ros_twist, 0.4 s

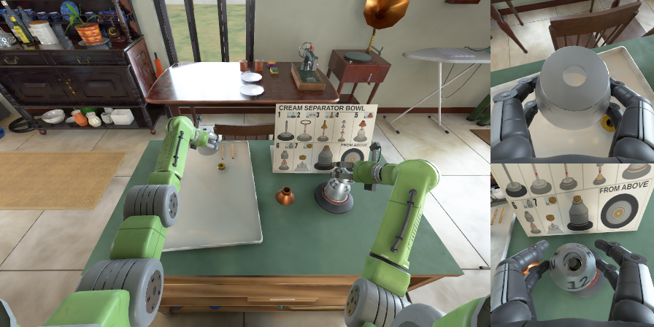R 594 -360 159, 70 15 -70, 4 -98 -18, 70, tips 19 -43 147, 18 42 147, -18 45 147, -18 -45 146. L 829 173 93, 62 -18 -77, -29 -96 0, 91, tips 19 55 147, 18 -52 147, -18 -52 147, -18 53 147. Base. Camera 116 -2 691, 70 0 -72, 0 -100 0

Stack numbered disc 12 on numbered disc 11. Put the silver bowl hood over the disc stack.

right_twist: {linear: {x: -0.002, y: -0.001, z: -0.055}, angular: {x: 0.00, y: 0.00, z: 0.00}}
right_gripper: {position: 0.070}
right_thumb: {thumb_x: 0.000, thumb_y: 0.000, thumb_z: 0.000}
right_index: {index_x: 0.000, index_y: 0.000, index_z: 0.000}
right_middle: {middle_x: 0.000, middle_y: -0.002, middle_z: -0.003}
right_ring: {ring_x: 0.000, ring_y: 0.003, ring_z: -0.002}
left_twist: {linear: {x: 0.000, y: 0.001, z: 0.000}, angular: {x: 0.00, y: 0.00, z: 0.00}}
left_gripper: {position: 0.075}
left_thumb: {thumb_x: 0.000, thumb_y: 0.000, thumb_z: 0.000}
left_index: {index_x: 0.000, index_y: 0.000, index_z: 0.000}
left_middle: {middle_x: 0.000, middle_y: 0.000, middle_z: 0.000}
left_ring: {ring_x: 0.000, ring_y: 0.000, ring_z: 0.000}
cmd_vel: {linear: {x: 0.000, y: 0.000}, angular: {z: 0.000}}
